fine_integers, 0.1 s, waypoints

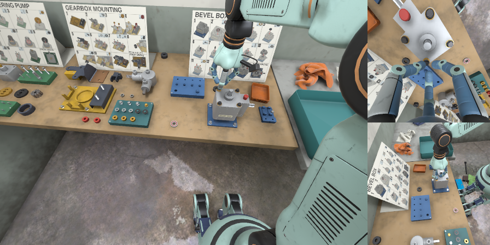R 469 65 173, 0 1 -100, -24 97 0, 16, tips 0 -16 147, 14 7 147, -14 8 147. Camera 48 210 560, 53 0 -85, 0 -100 0
46865,6540,17285,-3852,31122,82,1570,0,-1572,14653,1425,739,14692,-1351,815,14655

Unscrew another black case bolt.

45020,6627,17509,7616,30449,22,1572,0,-1510,14677,1456,711,14681,-1373,818,14653
